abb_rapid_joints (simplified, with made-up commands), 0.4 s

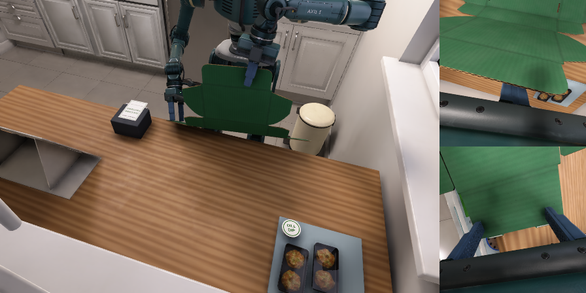R joints -16 21 -10 117 -158 50 -80, 411 -190 829, 66 29 -69, 72 -1 69, 101. L joints 104 34 -90 94 96 -85 61, 512 110 1152, 20 -13 -97, 1 99 -13, 0. Torso joints 469. Base. Camera 1184 208 1621, -64 -17 -75, -29 96 3
T_ROB_R: MoveAbsJ [-16.5,21.4,-10.1,117.0,-157.7,49.9,-79.7], v10, fine, tool0;
T_ROB_R: g_MoveTo 100.8;
T_ROB_L: MoveAbsJ [104.2,34.0,-89.6,93.9,96.0,-85.2,60.7], v10, fine, tool0;
T_ROB_L: g_MoveTo 0.0;
Set_torso [469.3];
Set_base [0.0,0.0,0.0];

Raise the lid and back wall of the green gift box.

T_ROB_R: MoveAbsJ [-3.3,23.4,-13.0,111.5,-150.9,71.3,-73.2], v150, fine, tool0;
T_ROB_R: g_MoveTo 100.4;
T_ROB_L: MoveAbsJ [102.5,32.5,-91.1,95.5,95.8,-85.9,63.1], v100, fine, tool0;
T_ROB_L: g_MoveTo 0.5;
